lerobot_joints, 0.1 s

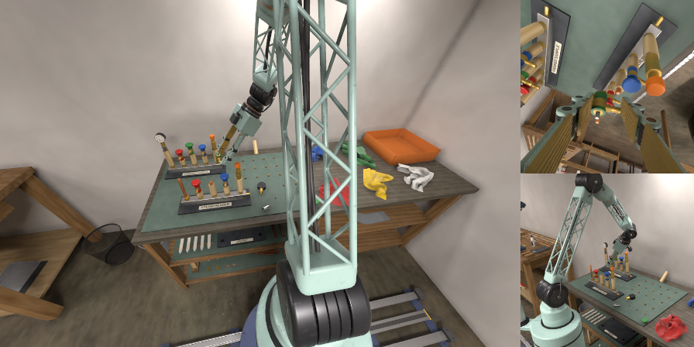R joints 37 28 117 47 54 33, 641 -206 281, 26 54 -80, -95 28 -12, 53. Torso joints 149. Base. Head -45 41. Camera 39 150 766, 53 -53 -66, -71 -70 0
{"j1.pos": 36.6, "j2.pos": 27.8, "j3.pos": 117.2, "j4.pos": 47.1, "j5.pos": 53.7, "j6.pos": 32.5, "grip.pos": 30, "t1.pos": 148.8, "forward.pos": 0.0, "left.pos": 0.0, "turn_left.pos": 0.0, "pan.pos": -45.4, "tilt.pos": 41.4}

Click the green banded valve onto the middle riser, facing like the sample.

{"j1.pos": 34.1, "j2.pos": 26.9, "j3.pos": 120.8, "j4.pos": 49.8, "j5.pos": 50.4, "j6.pos": 38.2, "grip.pos": 25, "t1.pos": 148.8, "forward.pos": -0.1, "left.pos": -0.1, "turn_left.pos": 0.0, "pan.pos": -45.3, "tilt.pos": 41.4}
